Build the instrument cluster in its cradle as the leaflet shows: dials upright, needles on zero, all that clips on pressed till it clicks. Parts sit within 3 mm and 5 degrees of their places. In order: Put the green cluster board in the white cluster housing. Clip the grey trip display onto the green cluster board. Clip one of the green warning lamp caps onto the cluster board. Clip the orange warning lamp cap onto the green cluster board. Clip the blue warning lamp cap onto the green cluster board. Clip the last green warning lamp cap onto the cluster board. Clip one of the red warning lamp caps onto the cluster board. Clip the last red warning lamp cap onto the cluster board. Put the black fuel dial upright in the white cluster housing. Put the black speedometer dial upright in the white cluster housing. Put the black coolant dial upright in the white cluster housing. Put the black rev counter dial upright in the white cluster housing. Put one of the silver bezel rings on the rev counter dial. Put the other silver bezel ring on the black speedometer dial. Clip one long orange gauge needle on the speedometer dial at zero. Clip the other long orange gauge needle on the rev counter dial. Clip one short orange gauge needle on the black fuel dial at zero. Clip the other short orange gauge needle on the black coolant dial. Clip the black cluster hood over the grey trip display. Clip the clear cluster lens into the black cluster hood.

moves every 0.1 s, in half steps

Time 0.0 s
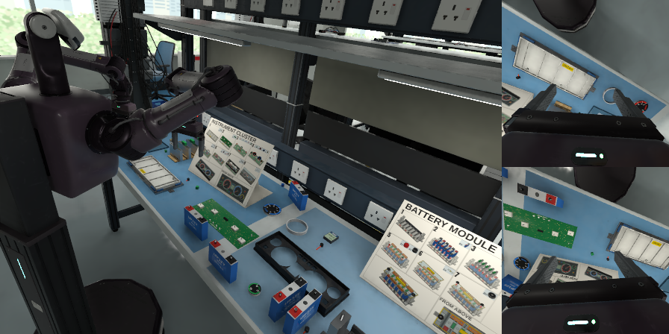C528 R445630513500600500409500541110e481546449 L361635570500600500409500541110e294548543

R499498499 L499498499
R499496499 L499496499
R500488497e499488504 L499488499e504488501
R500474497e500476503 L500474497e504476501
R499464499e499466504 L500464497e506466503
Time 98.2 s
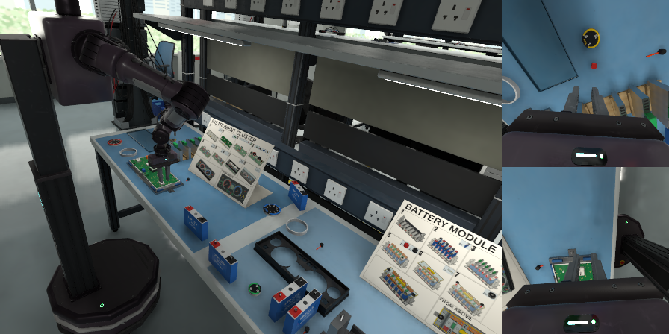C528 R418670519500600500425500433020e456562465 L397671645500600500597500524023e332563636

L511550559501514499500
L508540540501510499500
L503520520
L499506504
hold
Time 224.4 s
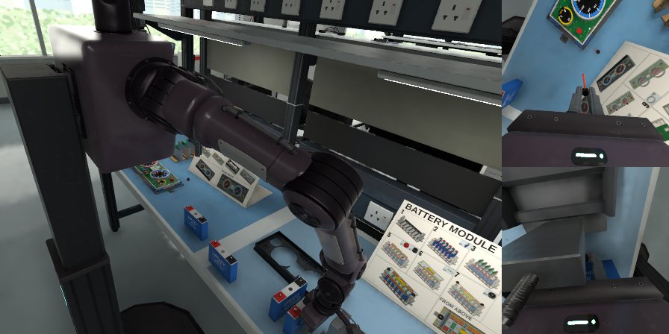C528 R553688373491599511423500437023e527554341 L451647543499600500524500597012e383549540

hold
R499498499
hold
hold
R499498501500500500477
hold
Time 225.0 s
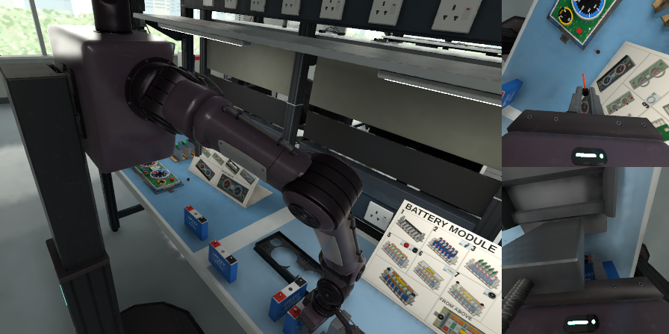C528 R553688372491599511423500437023e527554341 L451647543499600500524500597012e383549540

hold
hold
hold
hold
hold
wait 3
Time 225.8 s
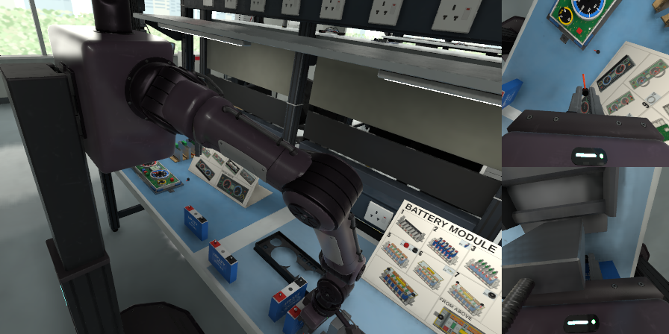C528 R553688373491599511423500437012e527554341 L451647543499600500524500597012e383549540

R497470500
R497442500
R499428499499502499500
R496426499
R497418500499504501500
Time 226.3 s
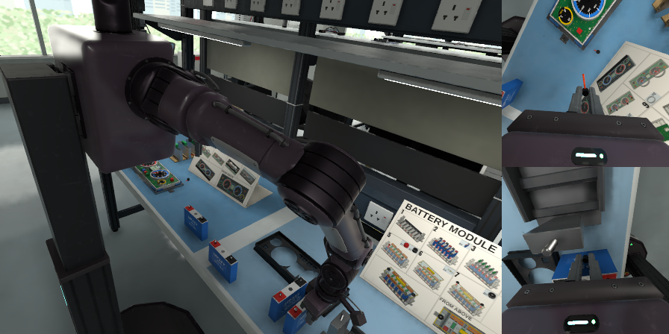C528 R553674372492599510422500437012e523546333 L451647543499600500524500597012e383549540

R493416507499510501500
R470436535497516500500
R446464565494520500500
R433484580494518500500
R431494584497516500500
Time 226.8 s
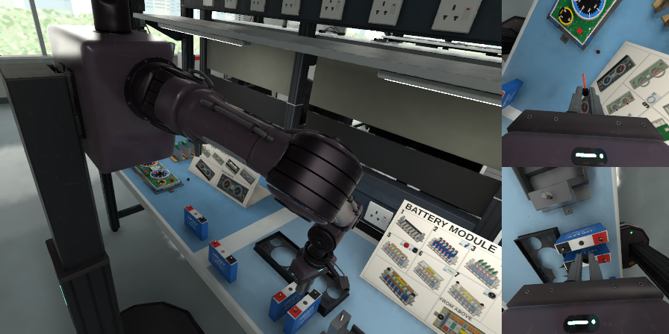C528 R544660384493599508414498449012e520542329 L451647543499600500524500597012e383549540

R430500583497514500500
R430500583497514500500
R430500583497516500500e538528553
R430500583497516500500e540530564
R430498583497514500500
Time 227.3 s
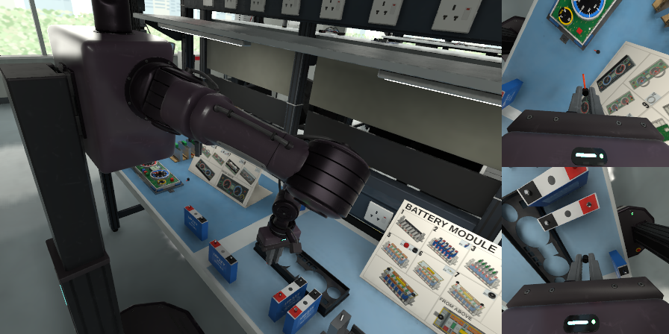C528 R525660408495600506407497463012e528549341 L451647543499600500524500597012e383549540

R430500583497514500500
R431500581499516499500
R431498581499516499500
R431498581496514499500e522542608
R431500581496514499500e515538618
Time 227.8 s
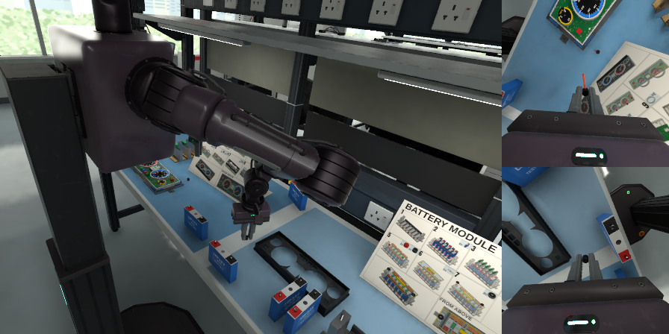C528 R506660431496600504403497476012e536560366 L451647543499600500524500597012e383549540

R431500581499516499500e500538615
R431500581499516499500e489538614
R431498581499516499500e479534616
R430498580497516500500e474520619
R431504579497516500500e468494630
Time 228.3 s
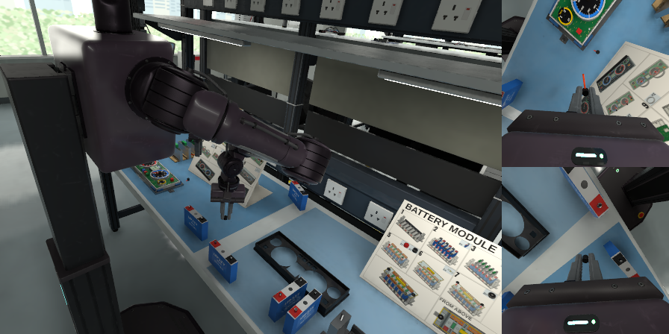C528 R487660454498600502400498491012e533569398 L451647543499600500524500597012e383549540

R437510573497518497500e462490618
R457524551497518497500e461508577
R476534527499518499500
R491524508
hold
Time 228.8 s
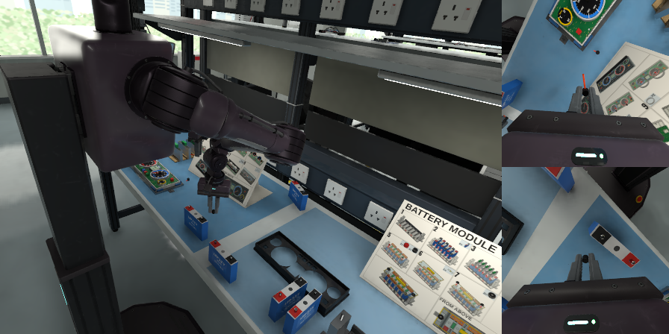C528 R477666467500600499400500506012e524571416 L450647543500600500524501597012e383549540

hold
hold
hold
hold
R500500497500502500500
